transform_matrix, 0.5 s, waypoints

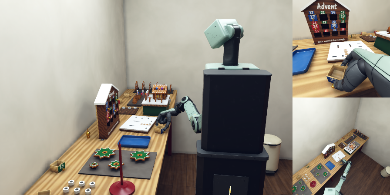R 651 366 886, -52 29 -81, 49 87 0, 32, tips 19 21 149, 20 91 150, 8 54 76, -13 51 68. Base. Camera -1072 160 1611, 95 17 -28, 17 -98 -2
matrix: -0.706 0.485 -0.517 0.651 0.390 0.874 0.288 0.366 0.591 0.002 -0.806 0.886; gripper: 0.032; thumb: 0.019 0.021 0.149; index: 0.020 0.091 0.150; middle: 0.008 0.054 0.076; ring: -0.013 0.051 0.068
base: 0.000 0.000 0.000

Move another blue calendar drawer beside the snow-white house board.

matrix: -0.706 0.485 -0.515 0.651 0.391 0.874 0.288 0.366 0.590 0.002 -0.807 0.886; gripper: 0.061; thumb: 0.020 -0.002 0.150; index: 0.019 0.120 0.149; middle: 0.008 0.053 0.086; ring: -0.013 0.050 0.074
